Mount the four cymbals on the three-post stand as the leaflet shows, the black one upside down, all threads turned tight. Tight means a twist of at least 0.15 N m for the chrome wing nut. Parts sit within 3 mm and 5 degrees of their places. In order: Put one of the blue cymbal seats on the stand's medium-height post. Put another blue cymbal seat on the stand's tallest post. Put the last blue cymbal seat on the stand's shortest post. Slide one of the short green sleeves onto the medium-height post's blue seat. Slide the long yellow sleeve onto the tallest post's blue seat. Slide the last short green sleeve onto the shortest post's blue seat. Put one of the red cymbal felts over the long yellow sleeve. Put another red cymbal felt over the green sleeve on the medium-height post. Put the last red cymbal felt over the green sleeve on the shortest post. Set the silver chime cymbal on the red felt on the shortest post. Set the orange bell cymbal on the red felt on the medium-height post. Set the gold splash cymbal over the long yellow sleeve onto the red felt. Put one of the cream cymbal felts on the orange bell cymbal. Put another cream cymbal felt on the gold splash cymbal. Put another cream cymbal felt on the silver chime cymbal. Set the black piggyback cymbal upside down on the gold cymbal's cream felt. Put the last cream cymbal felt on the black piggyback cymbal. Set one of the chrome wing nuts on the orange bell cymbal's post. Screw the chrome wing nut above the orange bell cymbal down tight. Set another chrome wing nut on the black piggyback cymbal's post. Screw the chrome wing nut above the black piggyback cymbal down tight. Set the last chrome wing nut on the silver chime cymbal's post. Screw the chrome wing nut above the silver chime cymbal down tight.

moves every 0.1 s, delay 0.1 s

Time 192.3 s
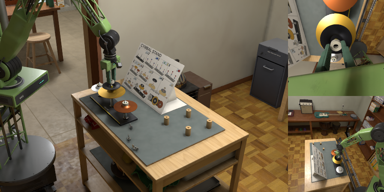C530 R455719663500600500442500418029e384565681

R500512500
R500508500
R500503500
R500501500
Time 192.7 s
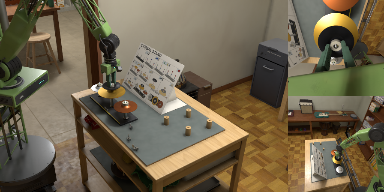C530 R455724663500600500442500418029e388568680

hold
hold
R500502500
R500503500
hold
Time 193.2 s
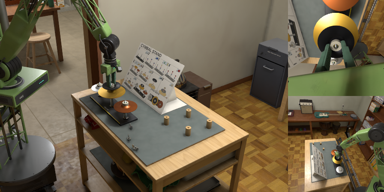C530 R455724663500600500442500418029e388568680

R500501500500500500510
R500500500
R500499500
R500500500
